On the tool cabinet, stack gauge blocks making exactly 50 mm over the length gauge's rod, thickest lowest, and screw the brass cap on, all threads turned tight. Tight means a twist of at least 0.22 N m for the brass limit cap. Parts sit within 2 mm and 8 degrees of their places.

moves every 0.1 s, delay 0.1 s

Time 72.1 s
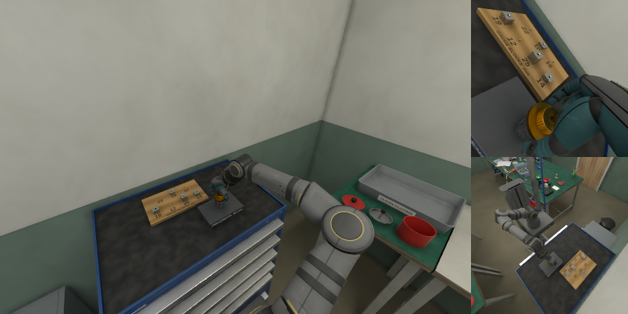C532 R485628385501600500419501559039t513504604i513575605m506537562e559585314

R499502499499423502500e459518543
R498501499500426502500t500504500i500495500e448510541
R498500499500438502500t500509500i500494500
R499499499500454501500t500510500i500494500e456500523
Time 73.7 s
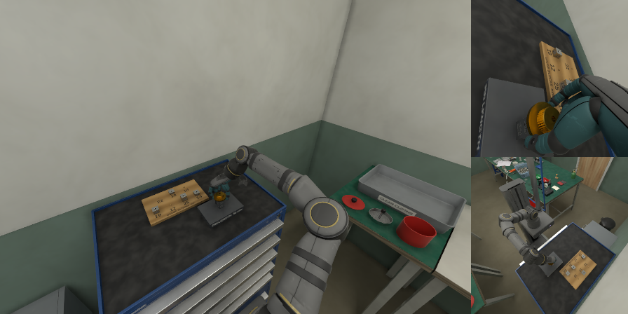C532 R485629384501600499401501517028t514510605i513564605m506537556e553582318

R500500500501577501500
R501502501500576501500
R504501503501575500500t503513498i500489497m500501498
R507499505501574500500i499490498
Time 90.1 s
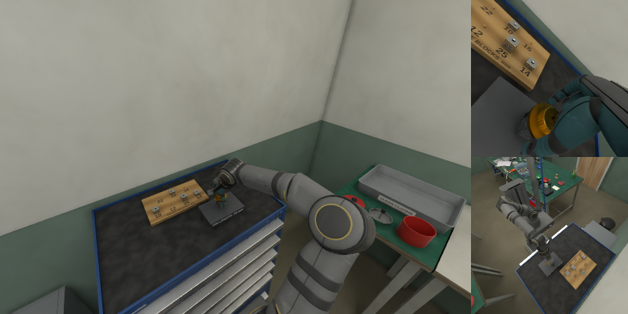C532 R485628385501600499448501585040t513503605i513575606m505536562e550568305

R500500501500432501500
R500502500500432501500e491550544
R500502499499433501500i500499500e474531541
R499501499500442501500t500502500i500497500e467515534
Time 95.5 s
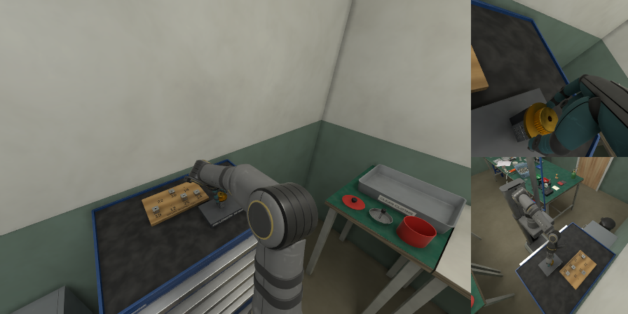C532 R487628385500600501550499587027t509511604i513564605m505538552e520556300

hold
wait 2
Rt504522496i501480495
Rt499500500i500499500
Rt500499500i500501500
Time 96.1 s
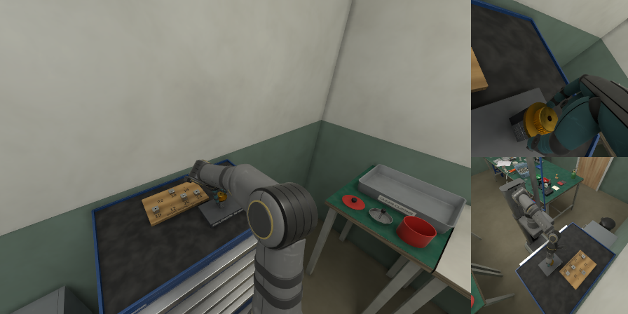C532 R487628385500600501550499587028t510510605i513565605m505538552e519556301

Rt500499500i500501500
Rt501499500i500502500
Rt501498500i500502500
Rt502493499i500509500m500499504
Ri500509500m500500505
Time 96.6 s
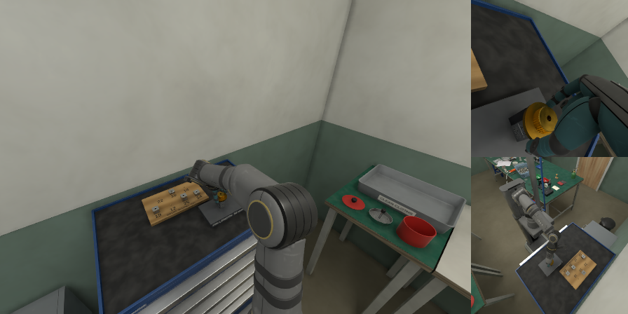C532 R487628385500600501550499587033t510507605i513568605m505538552e519556301

Rt502497500i500505500m500500506
Rm500500505
Rt501502501m500500504
Ri499499500m500499503
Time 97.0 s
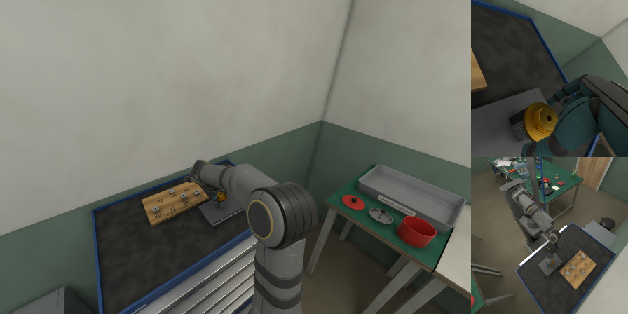C532 R487628385500600501550499586041t512502604i513575605m505537559e519556301

R500499501
hold
Rm500500501
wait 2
R500501500t500503500i500495500
Rt500509500i500489500
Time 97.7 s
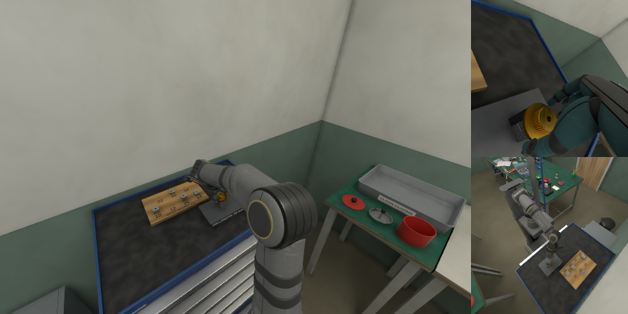C532 R487628385500600501550500586039t513504605i512574605m505536562e519556301

Rt500510500
Ri501495500
Rt500499500
Rt500505499i501492499m500500498
Rt501510499i501487498m500500497
Rt501512499
Rt501515498i501485497m500500497
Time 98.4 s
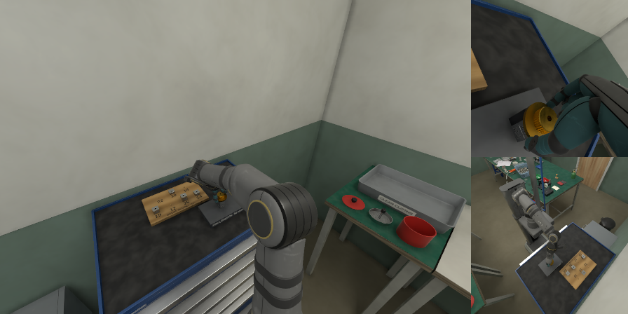C532 R487628385500600501550499586029t513509605i513565605m505536560e519556301

Rm500500497
hold
Rm500500497
Rt502519497i502482496
R500500500500505500500t503531493i504470491m500500498
R500500500500511500500t504539488i505463485m500501498
R500500500500517500500e502507516
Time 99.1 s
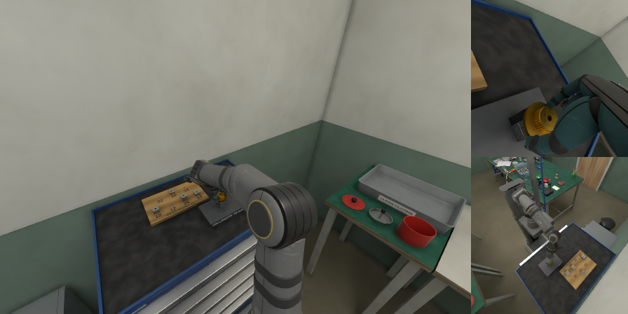C532 R487628385500600501552499585028t513510604i514565605m505537555e519556301

R499500500500521500500t505540487i504462484m500501498
R500500500500524500500
R500500500500525500500e500514524
R501500499500523500500
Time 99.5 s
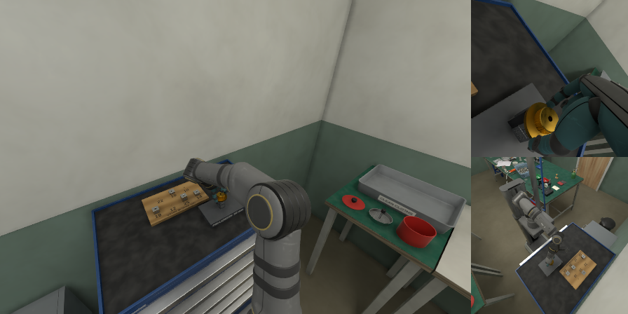C532 R487628385500600501567500575028t509511604i514565605m505538553e519558306

R501500499500520500500t510540486e500513520
R501500499500514500500
hold
hold
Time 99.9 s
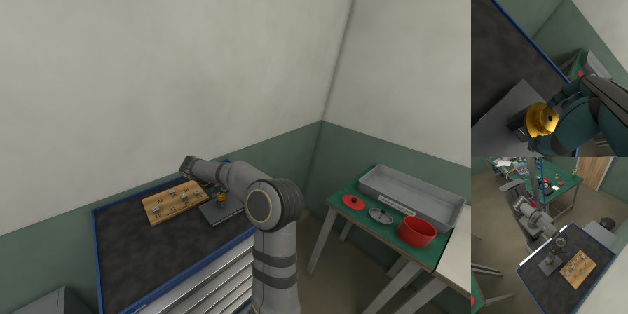C532 R487628385500600501582500558028t509511604i514565605m505538553e519562312

Rt511539487
hold
hold
hold
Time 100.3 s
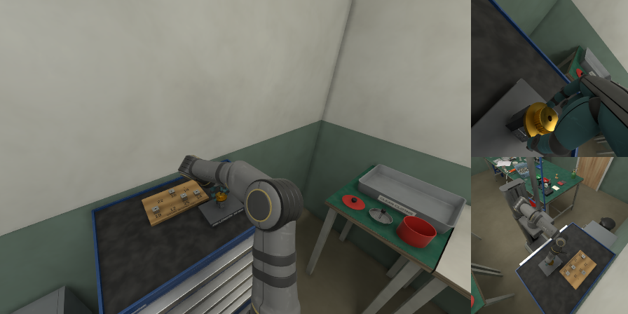C532 R487628385500600501583500556028t511510605i514565605m505538553e519563313

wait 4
Rt505521496i501479495
Rt500499500i500499500
Ri500501500
Rt500499500i500501500
R500500500500501500500t501499500i500501500
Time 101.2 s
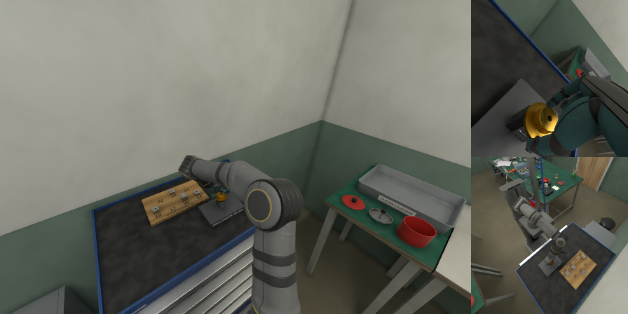C532 R487628385500600501583500556031t511508604i514566605m505538553e519563313

Rt501498500i500502500
Rt502492499i500508500m500499503
Rt501494500i499511500m500500505
Rt501497500i499507500m500500505
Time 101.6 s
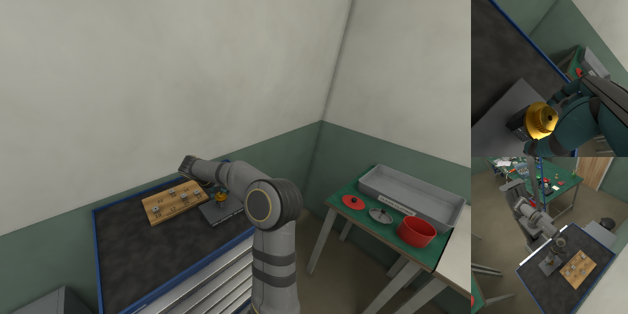C532 R487628385500600501583500556038t512504604i513572605m505537554e519563313

Rt501501500i499500500m500500505
Rm500500504
Ri500498500m500499504
Rt500501500
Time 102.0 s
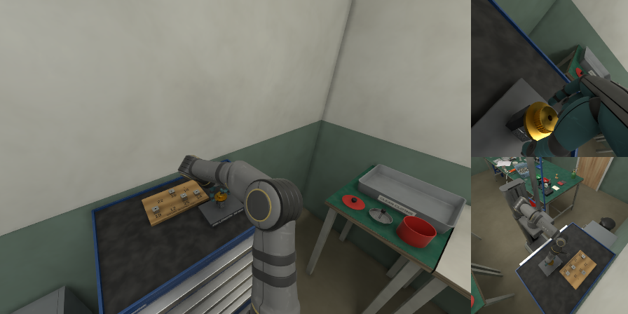C532 R487628385500600501583500556040t513503604i512575605m505537560e519563313

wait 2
R500490500
R500481500
R501471498502498502500
R502466494505495505500
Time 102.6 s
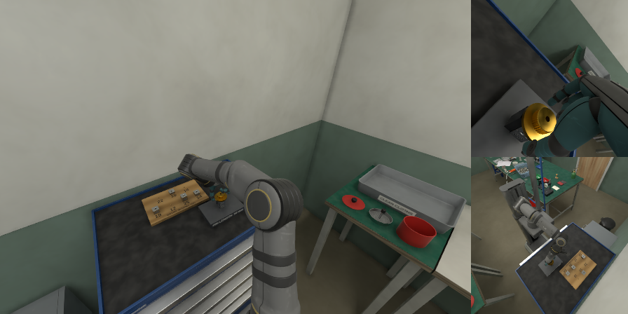C532 R487626385500600501583500556039t513504604i512575605m505536562e519562312

R504465489510490510500
R505468483514486514500
R506477480515483516500
R507484479516483516500e440484399
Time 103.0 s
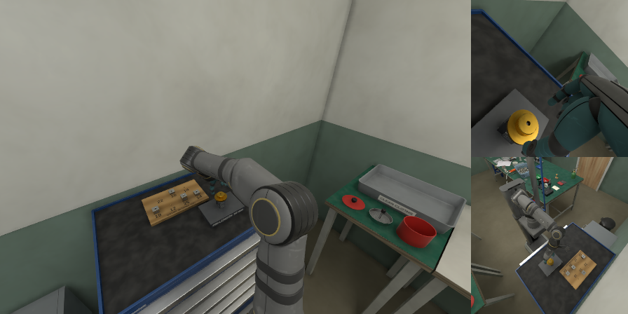C532 R487616383491599509578502562039t513504604i512575605m505536562e521555299

R507487483516484515500e440498412
R507483486518485516500e460506430
R508480489517487515500e482507448
R507483490514489512500
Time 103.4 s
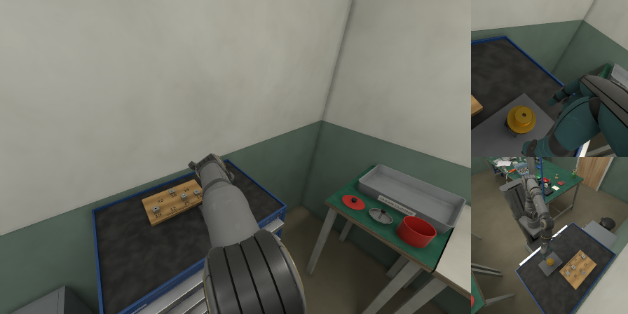C532 R489611377472594520565503576039t513504604i512575605m505536562e505552271

R505489494509493508500
hold
hold
hold
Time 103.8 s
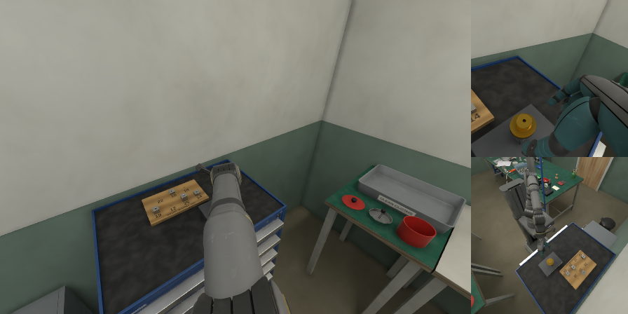C532 R490607374460587528557500582039t513504604i512575605m505536562e504553262

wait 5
R500501501
hold
hold
hold
hold
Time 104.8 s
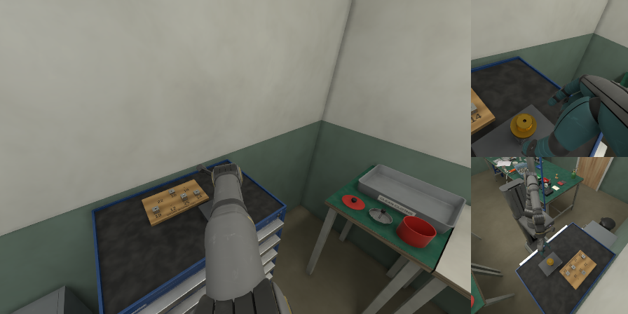C532 R490607374459587528557500582039t513504604i512575605m505536562e504553262

hold
hold
hold
hold
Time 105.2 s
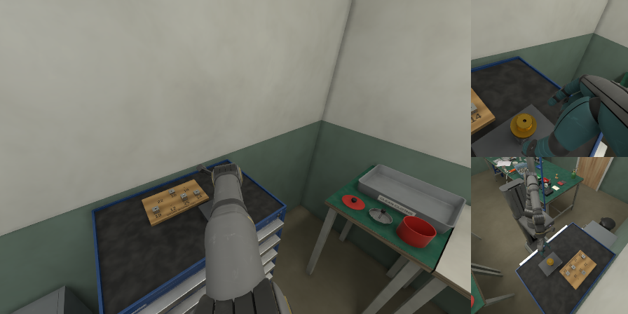C532 R490607374459587528557500582039t513504604i512575605m505536562e504553262

hold
hold
hold
hold
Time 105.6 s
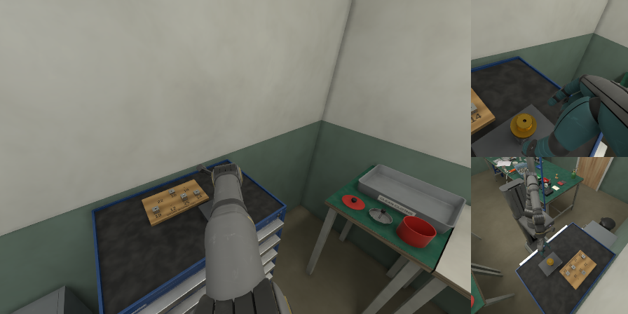C532 R490607374459587528557500582039t513504604i512575605m505536562e504553262

done
